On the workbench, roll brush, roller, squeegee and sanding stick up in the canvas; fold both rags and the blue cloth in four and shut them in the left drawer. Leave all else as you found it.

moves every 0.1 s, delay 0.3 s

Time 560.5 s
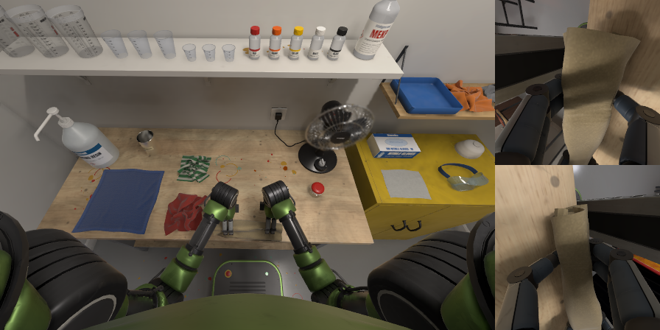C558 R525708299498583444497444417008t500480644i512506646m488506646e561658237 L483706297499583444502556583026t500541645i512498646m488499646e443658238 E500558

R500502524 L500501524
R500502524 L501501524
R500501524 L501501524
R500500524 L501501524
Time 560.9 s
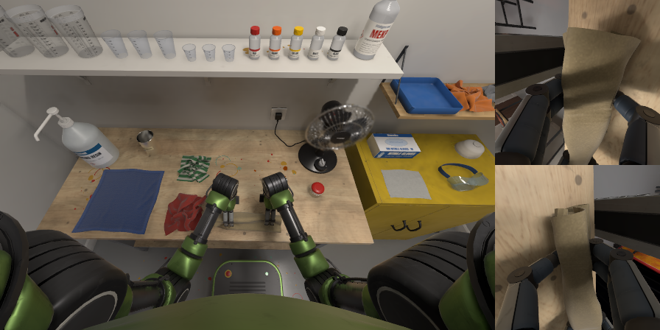C558 R525708308497583444497444417008t500480644i512506646m488506646e558658245 L483707306499583444502556583026t500541645i512498646m488499646e447658245 E500558

R500500524501500499500 L500500524
R500500524 L501500524502501500500
R500500524502500500500 L501499525
R500500524 L501499524
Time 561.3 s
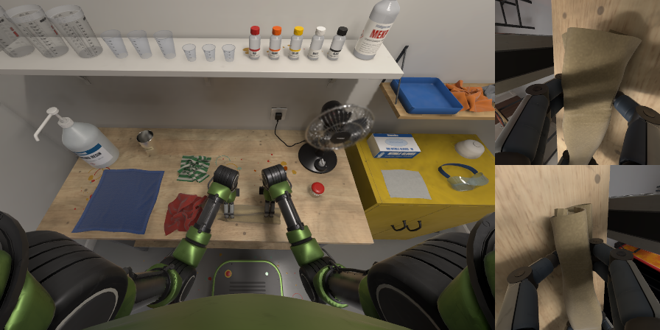C558 R525709317497583444497444417008t500480644i512506646m488506646e555658252 L483707314499583444502556583026t500541645i512498646m488499646e450658252 E500558

R500500524 L500499524
R500500524 L500499524502500500500
R500500524 L500499525
R500500524501500499500 L501500524
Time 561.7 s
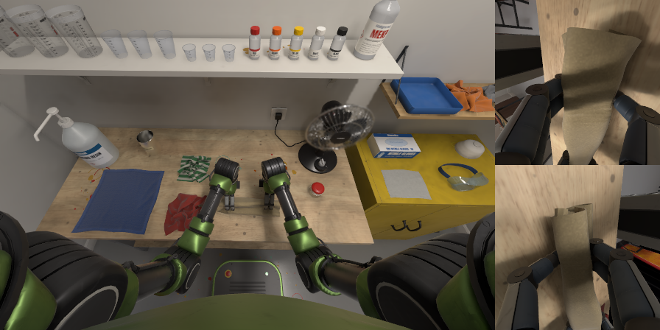C558 R525709325498583445496445417008t500480644i512506646m488506646e553657259 L483707323499583444503556583026t500541645i512498646m488499646e453657259 E500558

R500500524 L501499524
R500500524502500500500 L501499524
R500500523 L501499524502500500500
R500501523 L501499525
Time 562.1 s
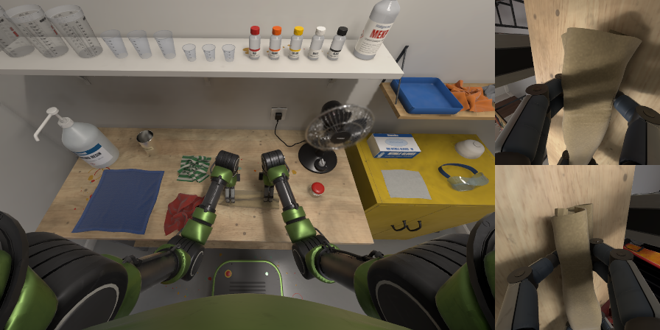C558 R525709334498584445496445417008t500480644i512506646m488506646e551655267 L483707332499584445503555584026t500541645i512498646m488498646e455655266 E500558

R500501524 L500500524
R500501524502500500500 L500500524502500500500
R500500524503500499500 L500500524503500500500
R500500524505500499500 L501500524505500500500
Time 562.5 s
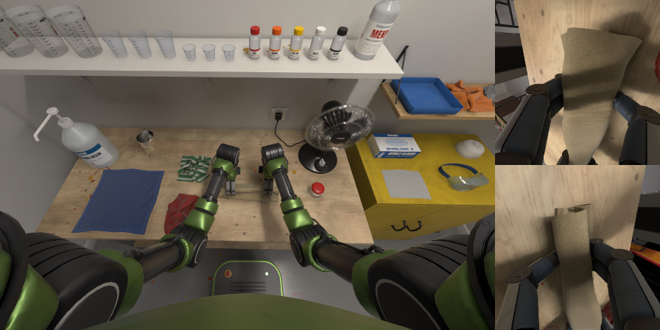C558 R526709343498584446496446416008t500480644i512506646m488506646e549653274 L483708341499584446503554584026t500541645i512498646m488498646e457653274 E500558

R500501523505500499500 L501500524506500500500
R500502523506500500500 L501500524507500500500
R500502523506500500500 L500501524507500500500
R500503523507500500500 L500502523507500500500
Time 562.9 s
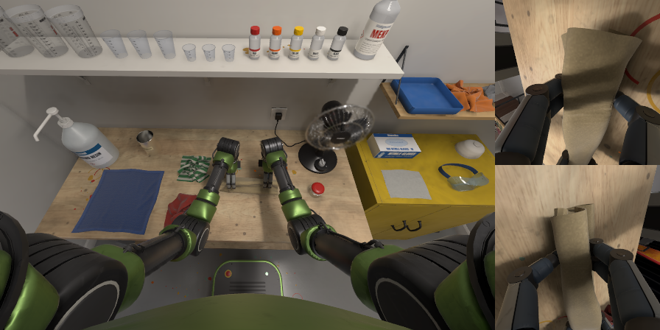C558 R526709352498586448496448415008t500480644i512506646m488507646e548650281 L483708350499585448503552585026t500541645i512498645m488498646e458650281 E500558

R500503521506500500500t500506499i500494498m500493498 L500503521506500500500
R500503518505500500500t500506498m500492497 L500502519505500500500
R500503514504500500500t500506498 L500503514504500500500
R500503511504500499500t500507498i500493497 L500503510504500500500
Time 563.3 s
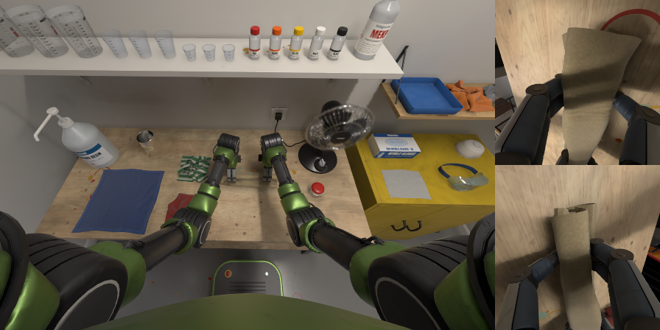C558 R526709361498589454496454411009t500480644i512506646m488507646e547648287 L483708359499589454503546589026t500541645i512498646m488497646e459648286 E500558

L500503506t500489499
hold
R500503500501500500500 Lt500497500i500500501m500501500
Lt500493500i500503499m500503499
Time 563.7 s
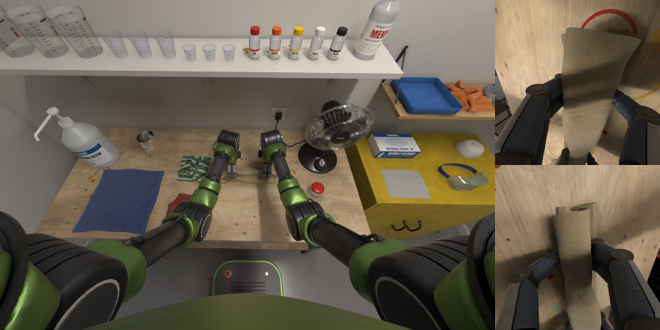C558 R526710367498591458496458409009t500481644i512507646m488507647e546646290 L484708365500591458503542591027t500541645i512498646m488497646e460646289 E500558

Lt500488499i500506497m500506497
R500503498
Lm500507498
hold
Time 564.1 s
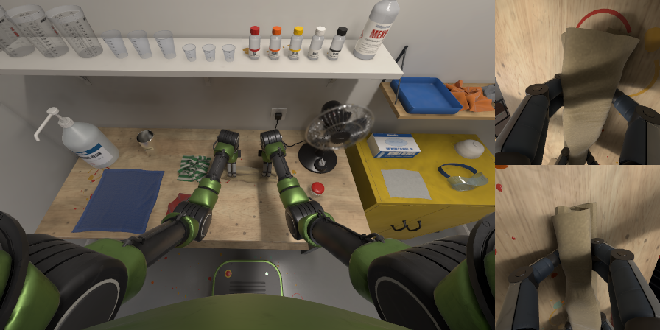C558 R526710368498591459496459409009t500480644i512507646m488507646e546646291 L484708366500591459503541591028t500542645i512497646m488496646e460646290 E500558

hold
hold
hold
hold
